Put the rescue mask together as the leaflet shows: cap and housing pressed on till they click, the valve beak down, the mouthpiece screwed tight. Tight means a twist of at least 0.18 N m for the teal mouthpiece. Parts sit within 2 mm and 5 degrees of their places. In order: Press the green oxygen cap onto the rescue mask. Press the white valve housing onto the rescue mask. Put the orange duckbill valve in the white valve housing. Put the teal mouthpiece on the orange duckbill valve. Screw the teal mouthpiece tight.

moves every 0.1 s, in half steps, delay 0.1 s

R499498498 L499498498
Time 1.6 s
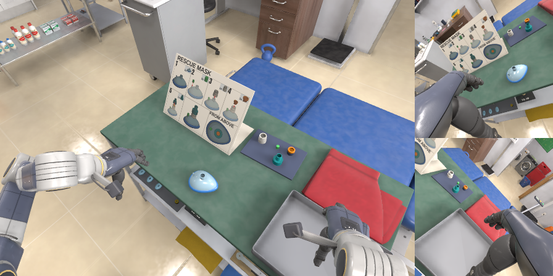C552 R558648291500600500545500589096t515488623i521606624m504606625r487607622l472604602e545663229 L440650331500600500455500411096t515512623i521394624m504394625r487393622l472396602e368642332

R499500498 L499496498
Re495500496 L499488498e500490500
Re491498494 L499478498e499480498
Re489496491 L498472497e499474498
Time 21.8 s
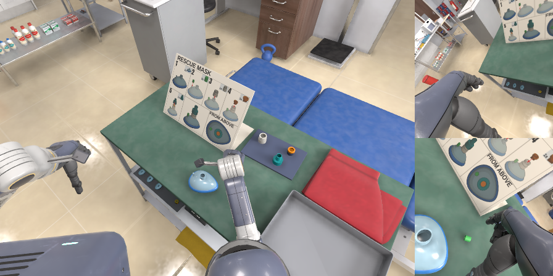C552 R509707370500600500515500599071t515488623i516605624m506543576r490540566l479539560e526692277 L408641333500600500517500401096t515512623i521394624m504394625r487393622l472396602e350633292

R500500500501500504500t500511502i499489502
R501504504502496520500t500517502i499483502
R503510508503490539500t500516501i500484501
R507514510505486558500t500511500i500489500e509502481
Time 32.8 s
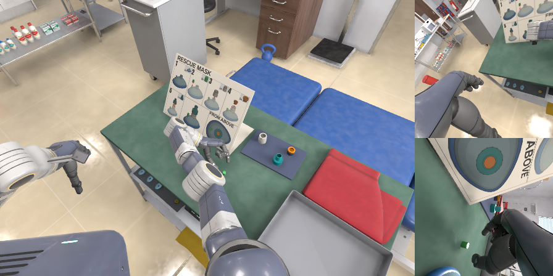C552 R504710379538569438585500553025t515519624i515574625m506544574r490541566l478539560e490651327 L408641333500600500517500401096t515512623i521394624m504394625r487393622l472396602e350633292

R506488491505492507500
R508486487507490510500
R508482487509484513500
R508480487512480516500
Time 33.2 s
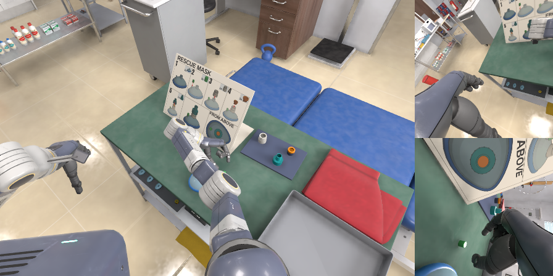C552 R504708378538573444581502559025t515519624i515574625m506544574r490541566l478539560e501660324 L408641333500600500517500401096t515512623i521394624m504394625r487393622l472396602e350633292

R506478488514478520500
R506478488514478520500
R506480488510480517500
R505480489507482517500
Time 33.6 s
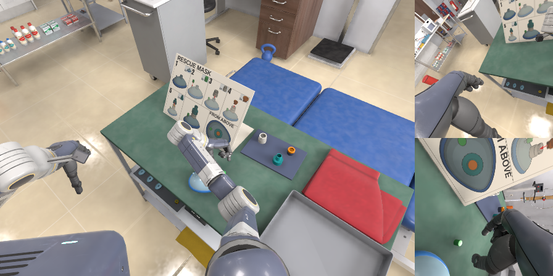C552 R505704376536584458569506572025t515519624i515574625m506544574r490541566l478539560e514670317 L408641333500600500517500401096t515512623i521394624m504394625r487393622l472396602e350633292

R504484492506486513500
R504488492503492508500
hold
hold
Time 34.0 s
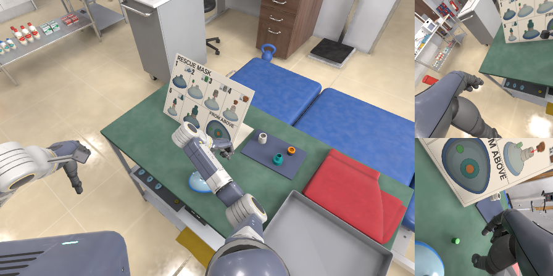C552 R506701375532588464562509578025t515519624i515574625m506544574r490541566l478539560e519674313 L408641333500600500517500401096t515512623i521394624m504394625r487393622l472396602e350633292

R502498499500500500500
hold
R500498497
Rt500495501i501506502m499500506
Rt499485502i501515502m499505525
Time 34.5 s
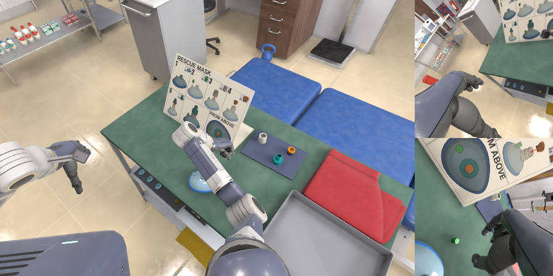C552 R506701375532588464562509578025t515519624i515574625m506544574r490541566l478539560e519674313 L408641333500600500517500401096t515512623i521394624m504394625r487393622l472396602e350633292

Rt500475500i505523501m498529545
Rt500474498i506524498m499552543
Ri506517497m500550526
Ri504508498m503535508
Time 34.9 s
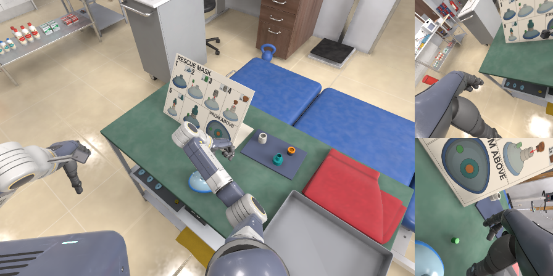C552 R506701375532588464562509578082t515493624i521601626m503579623r490541566l478539560e519674313 L408641333500600500517500401096t515512623i521394624m504394625r487393622l472396602e350633292

Rt500497499m502518500
hold
hold
R501500494509488509500t500510502i500495501m500495500
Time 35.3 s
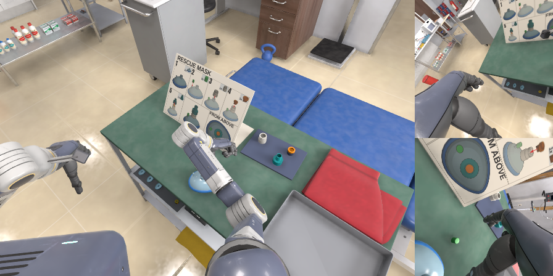C552 R506701375532588464562509578096t515488623i523605624m506605625r490541566l478539560e519674313 L408641333500600500517500401096t515512623i521394624m504394625r487393622l472396602e350633292

R501502492517476517500t500516501i500489501m500488500
R506504488524464527500t500515501i500487501m500488500e544544434
R506506488527456535500t500511500i500489500m500489500e545550411
R506506491524456537500t500512500i500489500m500488500
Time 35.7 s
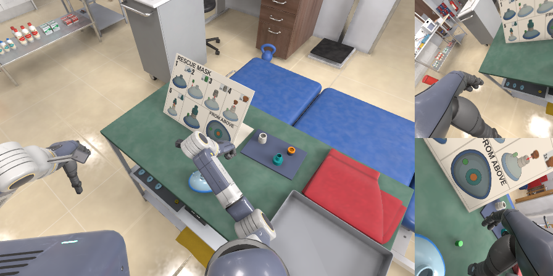C552 R506702374523596483543506590076t515503625i523593626m506594625r490541566l478539560e525681304 L408641333500600500517500401096t515512623i521394624m504394625r487393622l472396602e350633292

R505504494520462535500t500513500i500489500m500488500
R505502497514472527500t500512500i500489500m500488500
R503504498508480519500t500510500i500489500m500488500
R502502499503490510500t500509500i500488500m500488500
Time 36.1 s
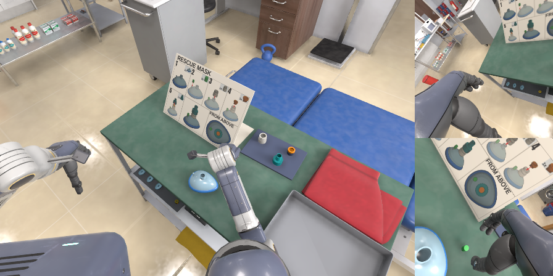C552 R506703374503600500517500599048t515517625i523580626m506580625r490541566l478539560e529689286 L408641333500600500517500401096t515512623i521394624m504394625r487393622l472396602e350633292

R500500497t500509500i500488500m500489500
Rt500503499i500497499m500498499r500500499l501500499
Rt500501500i500496500m500497500r500499500l501500500
Rt500501500i500498500m500498500
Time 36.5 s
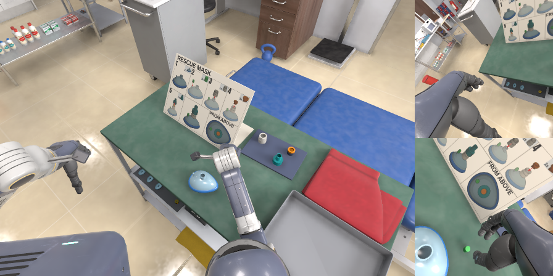C552 R506704374500600500515500599029t515525624i523569625m506570625r490541566l479539559e529690284 L408641333500600500517500401096t515512623i521394624m504394625r487393622l472396602e350633292

Rt500506499i500494499m500495499r500500499l500500499
R500500500t500501500i500499500m500499500r500501500l500501500
Rt500501500l500501500
Rm500501501r500500501l500500501
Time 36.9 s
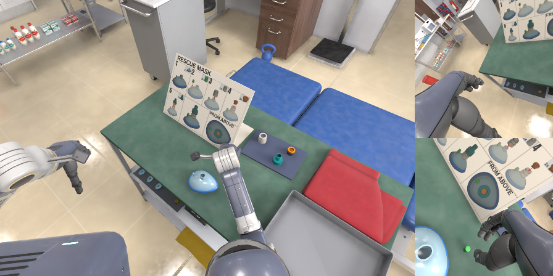C552 R506704374500600500515500599023t515528624i523565625m506566625r490540566l479539559e529690284 L408641333500600500517500401096t515512623i521394624m504394625r487393622l472396602e350633292

hold
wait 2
R498518497
R498540497
R499554496500498500500
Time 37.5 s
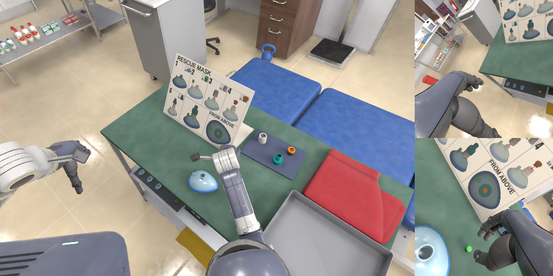C552 R506707374500600500515500599025t515527624i523567626m506567626r490540566l478539560e528690283 L408641333500600500517500401096t515512623i521394624m504394625r487393622l472396602e350633292

R499556496
R499548496
R500534497
R500516497
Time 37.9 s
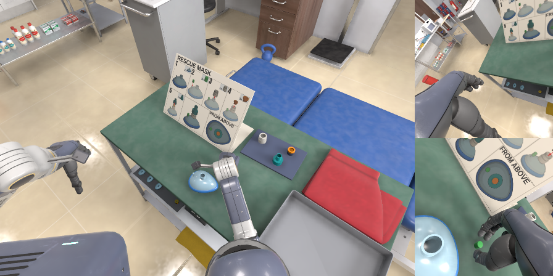C552 R506718374500600500514500599025t515527624i523567626m506567626r490540566l478539560e525692277 L408641333500600500517500401096t515512623i521394624m504394625r487393622l472396602e350633292

R499504498
hold
hold
Rt500504500i500495500m500495500
Rt500505500i500494500
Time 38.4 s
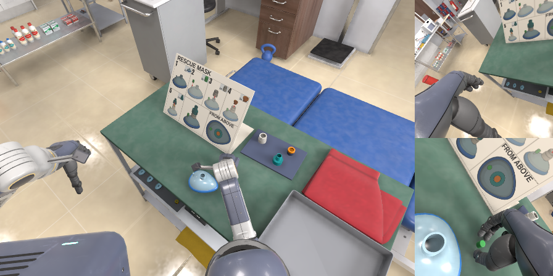C552 R505719374500600500514500599025t515527624i523567626m506567626r490540566l478539560e525693276 L408641333500600500517500401096t515512623i521394624m504394625r487393622l472396602e350633292

Rt500505500i500494500m500494500
Rt500504500i500494500m500494500
Rt500504500i500494500m500494500
Rt500504500i500494500m500494500
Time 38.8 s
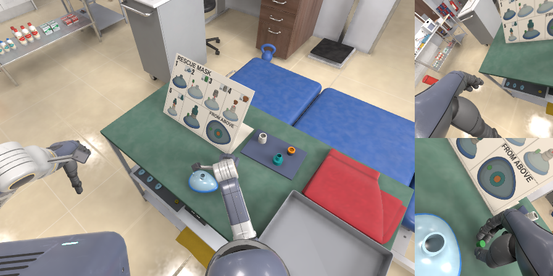C552 R505719374500600500514500599012t515533624i523559626m506560626r490540566l478539560e525693276 L408641333500600500517500401096t515512623i521394624m504394625r487393622l472396602e350633292

Rt500504500i500494500m500494500
Rt500501499i500497499m500498499
Rt500507497i499497498m500497497r500500499l500500499
Rt501513495i499496497m500495496r500500497l501500497
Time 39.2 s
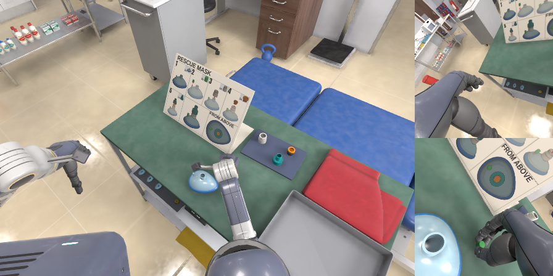C552 R505719374500600500514500599007t515533625i524554626m506556626r490540566l478539560e525693276 L408641333500600500517500401096t515512623i521394624m504394625r487393622l472396602e350633292

Rt501516495i499495498m500494497
Rt501514496i499494498r500500497
Rr500500497l501500497
Rt501512496i498493497
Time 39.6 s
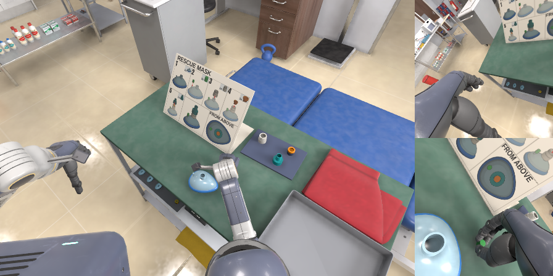C552 R505719374500600500514500599004t516537624i524555625m507556625r490540563l479539557e525693276 L408641333500600500517500401096t515512623i521394624m504394625r487393622l472396602e350633292

Rm499493496r500500497
R500496497r500500497l500500498
R500480497
R498462497t500512496m500494498r500501497l500500498
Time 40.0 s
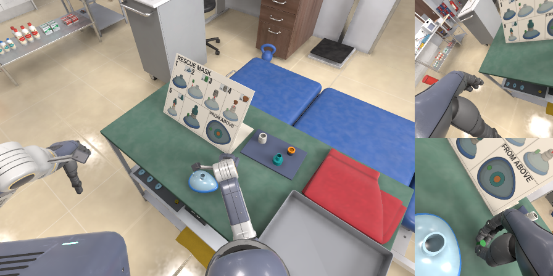C552 R505719374500600500514500599004t516536624i523555625m506556625r490540560l479539554e525693276 L408641333500600500517500401096t515512623i521394624m504394625r487393622l472396602e350633292

R481444494503500500500
R461434491504500499500e512488531
R444438486504500499500m500493497r500501498l500501499
R428448482503498500500
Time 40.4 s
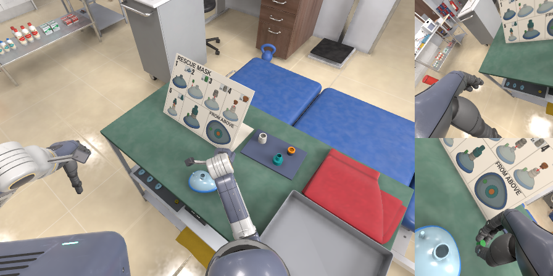C552 R500706373500600502514498599004t516536624i523555625m506556625r490541558l479539552e526691281 L408641333500600500517500401096t515512623i521394624m504394625r487393622l472396602e350633292

R419458479504498502500
R420466481506498501500r499501499l500501499
R428482482
R442494485503500500500
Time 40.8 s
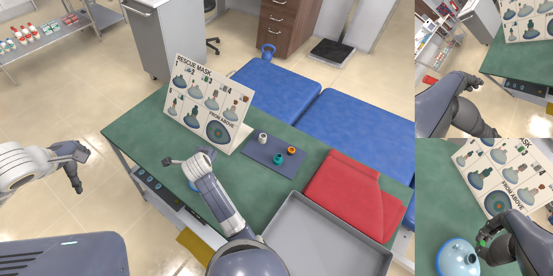C552 R482698369500600506513494599004t516536624i523555625m507556625r490542556l478541551e524689288 L408641333500600500517500401096t515512623i521394624m504394625r487393622l472396602e350633292

R465510488
R484520494
R495514496
hold
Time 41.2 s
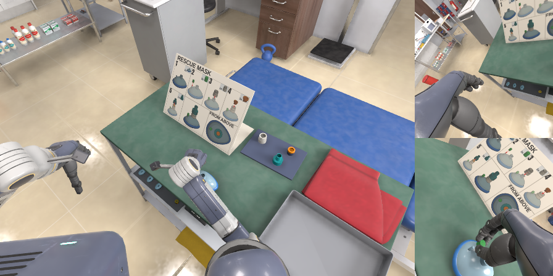C552 R475701367500600506513494599004t516536624i523555625m507556625r490542556l478541551e521689289 L408641333500600500517500401096t515512623i521394624m504394625r487393622l472396602e350633292

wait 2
R502500499
R502504499
R500506500498500501500
R500504500
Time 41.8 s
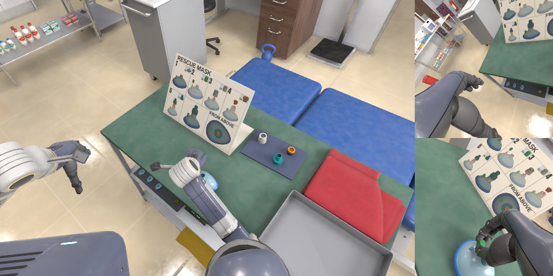C552 R475701367499600507513494599004t516536624i523555625m507556625r490542556l478541551e521689289 L408641333500600500517500401096t515512623i521394624m504394625r487393622l472396602e350633292

R502504499
R502508499
R500510497
R500510497
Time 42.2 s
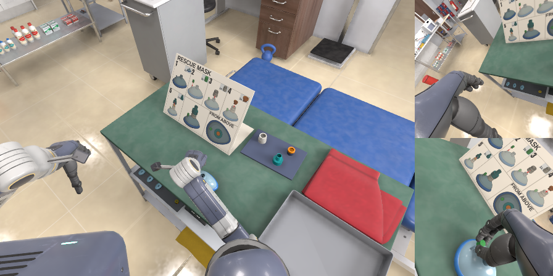C552 R475703368499600506513495599004t516536624i523555625m507556625r490542556l478541551e521690288 L408641333500600500517500401096t515512623i521394624m504394625r487393622l472396602e350633292

R500510497t500512496i499494498r500501500l500501500e506500498
R502510499
R502510499
R500510497
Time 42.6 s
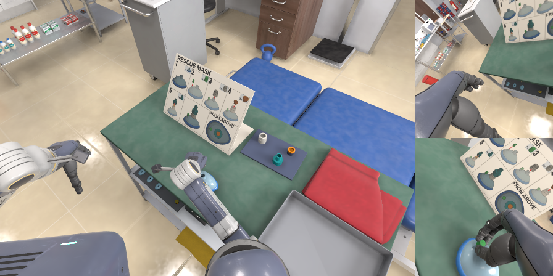C552 R475705368499600506513494599004t516536624i524555625m507556625r490543556l478542551e522690287 L408641333500600500517500401096t515512623i521394624m504394625r487393622l472396602e350633292

R502510499
R502510499
R500510497
R500510497
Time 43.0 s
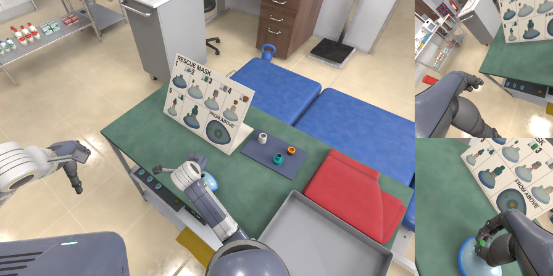C552 R475708368499600506513495599004t516536624i524555625m507556625r490543556l478542551e522690286 L408641333500600500517500401096t515512623i521394624m504394625r487393622l472396602e350633292

R502510499
R502514499
R500516497
hold
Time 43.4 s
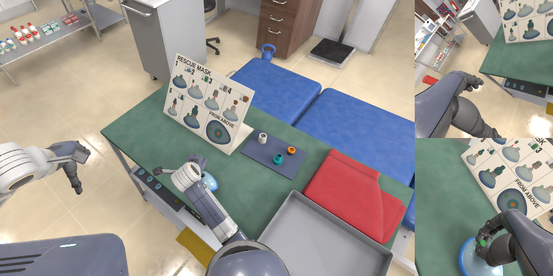C552 R475709368499600507513494599004t516536624i524554625m507556625r490543556l478542551e521691285 L408641333500600500517500401096t515512623i521394624m504394625r487393622l472396602e350633292

hold
R502506499t500509497i499496499m499495498
R500500497t500503499i500499499m500498499
R500500497t500499500i500501500m500501500
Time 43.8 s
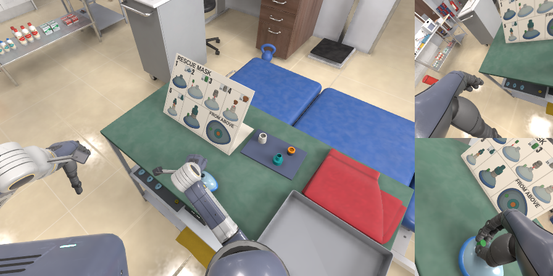C552 R475709368499600506513494599004t515536624i524554625m506555625r490543556l478542551e521691285 L407641333500600500517500401096t515512623i521394624m504394625r487393622l472396602e350633292

Rt500498500i500502500m501502500
Rt500497500i500504500m500504500
R500496497t500496500i500505500m500505500
R500480497t500488500i500513500m500515500r500498504l501498502
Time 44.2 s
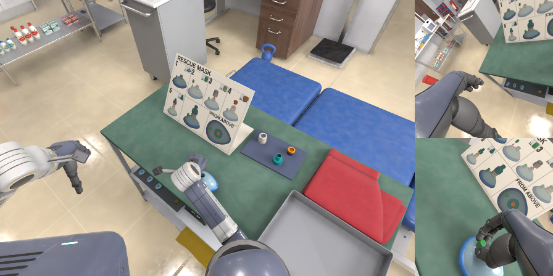C552 R475709368499600506513494599010t515533624i524557625m507559625r490543556l478542551e521691285 L408641333500600500517500401096t515512623i521394624m504394625r487393622l472396602e350633292

R506460498t500484500i500518500m500518500r500499504l500499503
R530446504t500487500i500516500r500498507l500499504
R559444507i500509500l500499503
R590464512498500501500r500500504l501498504
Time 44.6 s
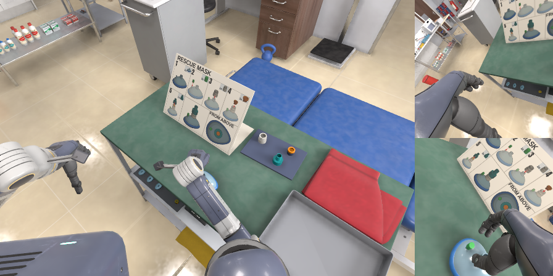C552 R479700368499600506513494599043t515518624i524575625m507576625r490541561l478541554e522689288 L407641333500600500517500401096t515512623i521394624m504394625r487393622l472396602e350633292

R609488515r500500502e530502481
R618500517497498500500r500500502l501499503
R618504521
R613506535499500498500r500500502
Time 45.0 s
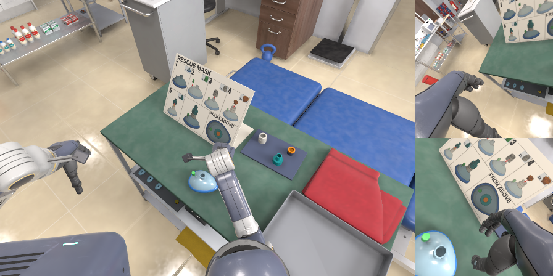C552 R503697372499600504512496599045t515517624i524576625m507577625r490541565l479539558e528690284 L408641333500600500517500401096t515512623i521394624m504394625r487393622l472396602e350633292

R607506547499500498500l500500501
R599506560497500500500
R592506570497500500500e545462546
R582504581499500498500
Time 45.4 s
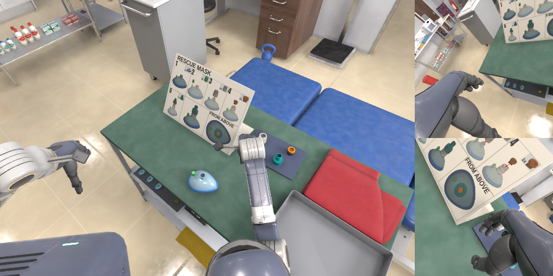C552 R526699383499600502512498599045t515517624i524577625m507577625r490541566l478539559e535686287 L408641333500600500517500401096t515512623i521394624m504394625r487393622l472396602e350633292

R574504590
R562504591500500500500
R555504584
R545506571500500497500
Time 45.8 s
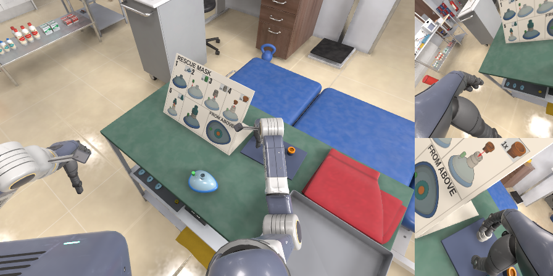C552 R542700403499600500511500599045t515517624i524577625m507577625r490541566l478539559e543675301 L408641333500600500517500401096t515512623i521394624m504394625r487393622l472396602e350633292

R535510556
R521514537
R511514522
R504508509
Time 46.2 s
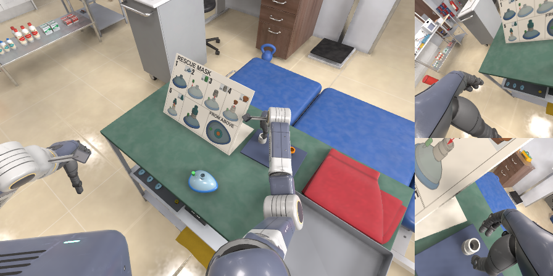C552 R550703414500600500511500599045t515517624i524577625m507577625r490541566l478539559e543666311 L408641333500600500517500401096t515512623i521394624m504394625r487393622l472396602e350633292

hold
hold
R498500497
hold
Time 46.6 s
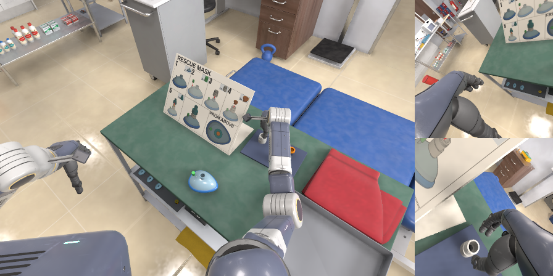C552 R550704415500600500511500599045t515517624i524577625m507577625r490541566l478539559e543665312 L408641333500600500517500401096t515512623i521394624m504394625r487393622l472396602e350633292

hold
hold
R496498498
hold
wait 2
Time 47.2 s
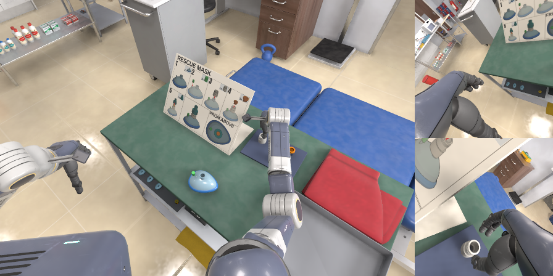C552 R550704415500600500511500599045t515517624i524577625m507577625r490541566l478539559e543665312 L408641333500600500517500401096t515512623i521394624m504394625r487393622l472396602e350633292

R500518497500502500500
R500538497500504500500
R499542496500506500500
R499534496
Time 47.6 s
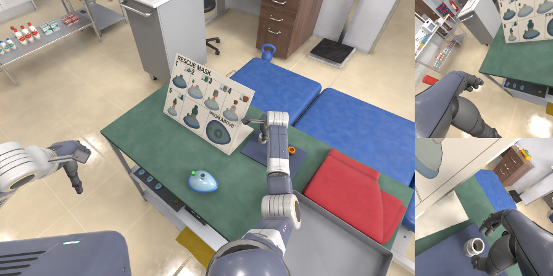C552 R550710415500600500513500599045t515517624i524577625m507577625r490541566l478539559e542666311 L408641333500600500517500401096t515512623i521394624m504394625r487393622l472396602e350633292

R499520498500502500500
hold
hold
hold
hold
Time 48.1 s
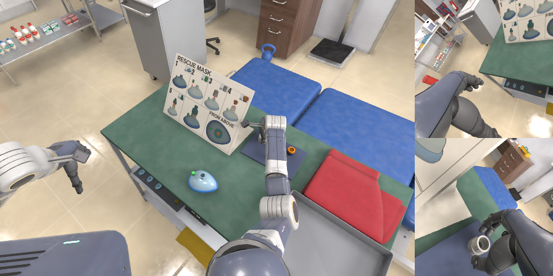C552 R550713415500600500515500599045t515517624i524577625m507577625r490541566l478539559e541667311 L408641333500600500517500401096t515512623i521394624m504394625r487393622l472396602e350633292

hold
Rt500505500i500495500m500496500
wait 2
Rt500503500i500496500m500496500
Rt500503500i500496500m500496500
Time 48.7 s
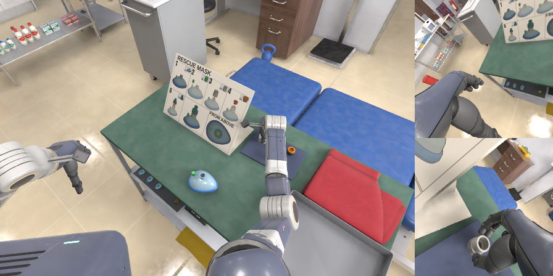C552 R550713415500600500515500599037t515521624i524572625m506574625r490541566l478539559e541667311 L408641333500600500517500401096t515512623i521394624m504394625r487393622l472396602e350633292

Rt500503500i500496500
Rt500503500i500496500m500496500
Rt500503500i500496500m500496500
Rt500503500i500496500
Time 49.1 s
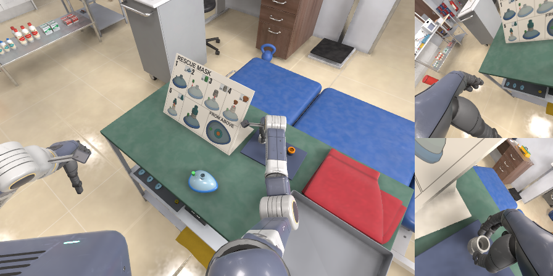C552 R550713415500600500515500599029t515524624i524567625m506569625r490541566l478539559e541667311 L408641333500600500517500401096t515512623i521394624m504394625r487393622l472396602e350633292

Rt500504500i500496500m500496500
Rt499500500i499500500m500501500
Rt501510498i499496499m500496499r500500498l501501499
Rt502521494i498491497m499492497r500500497l501501498
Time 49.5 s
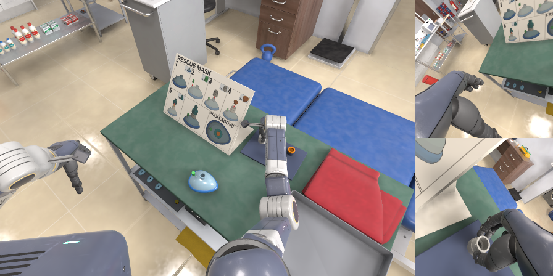C552 R550713415500600500515500599026t515525625i524565626m506567625r490541566l478539559e541667311 L408641333500600500517500401096t515512623i521394624m504394625r487393622l472396602e350633292

Rt503528490i498486495m499487495l501500497
R499488496r500500497l501500497
R498468494t503526491i498485495m500486495r500500497
R484456477l500500498
